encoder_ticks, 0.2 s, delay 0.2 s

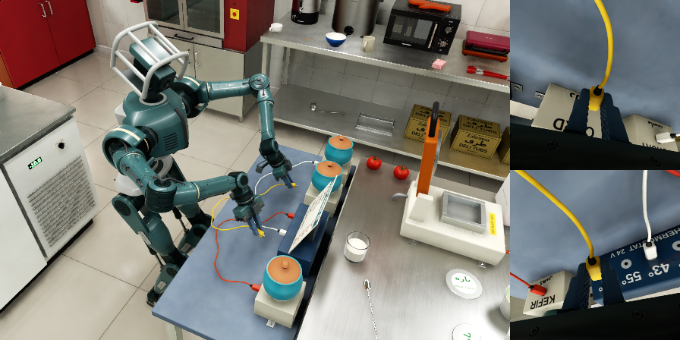R joints 102 37 -114 105 -116 71 -87, 543 -181 99, 47 -15 -87, 30 95 -1, 16. L joints 102 28 -121 97 -116 61 -86, 564 152 62, 48 12 -87, -24 97 0, 16. Torso joints 392. Base. Camera 839 -1086 1183, -26 72 -64, 93 37 4
3205,2466,754,3237,725,2853,1053,16,3204,2368,667,3150,733,2745,1071,16,392,0,0,2048

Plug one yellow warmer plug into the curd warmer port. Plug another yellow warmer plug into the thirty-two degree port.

3142,2305,775,3099,721,2796,996,0,3195,2376,644,3095,755,2622,885,0,392,0,0,2048
